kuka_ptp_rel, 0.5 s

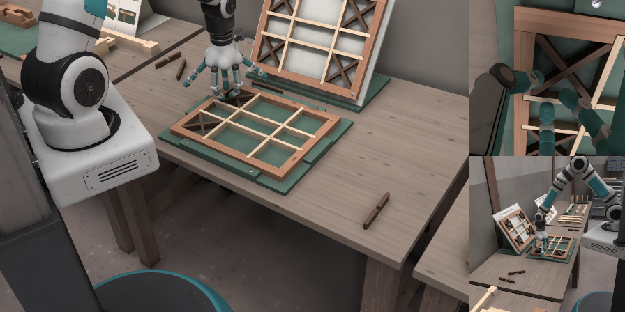R joints -28 32 115 4 32 139, 480 234 56, 0 4 -100, -40 -91 -4, 29, tips 0 -19 146, 109 -35 133, 13 17 147, -16 21 149, -109 -35 133. Torso joints 622. Base. Camera -15 -822 769, 33 70 -63, 87 -48 -8

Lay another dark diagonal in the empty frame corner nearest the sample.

PTP_REL {A1 -9.93, A2 3.88, A3 -10.27, A4 -1.58, A5 6.36, A6 1.03}
GRIP(23.5)
SET_index({index_x 1.6, index_y -1.1, index_z -1.1})
SET_ring({ring_x 5.4, ring_y -7.0, ring_z -2.5})
SET_little({little_x -2.5, little_y -0.7, little_z -2.6})
